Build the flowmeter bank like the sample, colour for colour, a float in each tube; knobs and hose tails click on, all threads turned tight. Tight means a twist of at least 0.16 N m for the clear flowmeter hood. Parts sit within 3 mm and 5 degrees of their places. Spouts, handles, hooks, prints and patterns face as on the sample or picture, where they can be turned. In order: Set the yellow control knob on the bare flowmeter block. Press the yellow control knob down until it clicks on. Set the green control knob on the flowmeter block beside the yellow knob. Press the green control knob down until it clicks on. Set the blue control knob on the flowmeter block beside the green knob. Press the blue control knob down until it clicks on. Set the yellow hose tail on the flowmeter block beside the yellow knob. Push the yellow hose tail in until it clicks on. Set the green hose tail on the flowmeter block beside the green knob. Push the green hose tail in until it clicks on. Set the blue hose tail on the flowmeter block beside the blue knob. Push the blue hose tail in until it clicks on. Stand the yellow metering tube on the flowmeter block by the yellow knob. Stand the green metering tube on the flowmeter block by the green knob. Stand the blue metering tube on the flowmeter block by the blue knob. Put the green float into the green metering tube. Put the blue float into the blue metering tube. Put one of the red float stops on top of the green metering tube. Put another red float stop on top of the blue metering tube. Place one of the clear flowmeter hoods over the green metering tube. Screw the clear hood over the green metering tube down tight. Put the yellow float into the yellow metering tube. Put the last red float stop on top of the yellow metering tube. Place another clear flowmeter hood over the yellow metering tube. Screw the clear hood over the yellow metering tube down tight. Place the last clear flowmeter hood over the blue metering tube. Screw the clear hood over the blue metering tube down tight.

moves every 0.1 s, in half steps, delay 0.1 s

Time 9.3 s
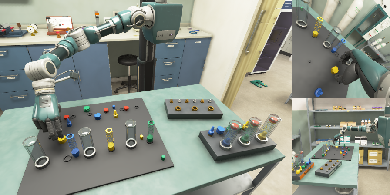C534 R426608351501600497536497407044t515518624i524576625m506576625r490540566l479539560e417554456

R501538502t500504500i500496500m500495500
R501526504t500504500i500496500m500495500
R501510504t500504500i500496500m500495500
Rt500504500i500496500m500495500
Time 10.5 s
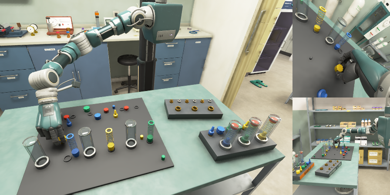C534 R426616350501600497537497407023t515527624i523566625m506565626r490540564l479539558e419559455

R501484504r500500497
R506470504i500495498r500500497l500500498
R518458509m499492497r500500497l500500498
R537452515e484472510
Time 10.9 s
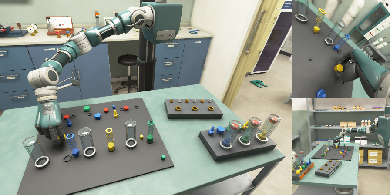C534 R426614350501600497536497407023t515528624i524565625m507565626r490540561l479540555e418557455

R567454522500498500500r500501497l500501498e483470512
R593462530e486478513
R607470535500498500500t501514496i499494499m500492497l500501498e491486510
R610476537500498500500t502516496m500491497r499501499e495488504
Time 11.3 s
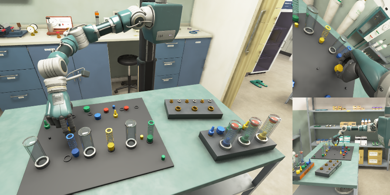C534 R438605354501600497537497407023t515528624i524565625m506565626r490541557l479541552e414552458

R610480537499496498500t502518495i499492498m500490496l500501499e499488496
R610484539r500501499
R610486539t501517495r500502499
R610486539500498500500
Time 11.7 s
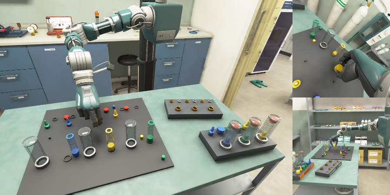C534 R461601361501600497539497408022t516528624i524565625m506565625r490542556l478542551e414549458

R611488540e511482471
R609490541499498498500e521526474
R609492541501498497500
R609492541
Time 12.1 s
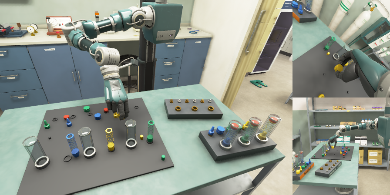C534 R484599368501600496540496408022t516528624i524565625m506565625r490543556l478542551e416547452

R610490543499498498500
R610490543
R608492546500498500500
R608494546500496500500
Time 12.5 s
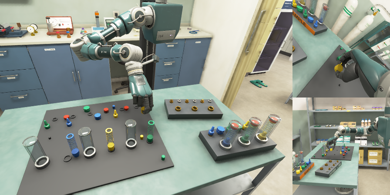C534 R506597376502600497541496409022t516528624i524565625m506565625r490543556l478542551e427564446

R607494546
R607494546
R605494549500498500500
R605496549
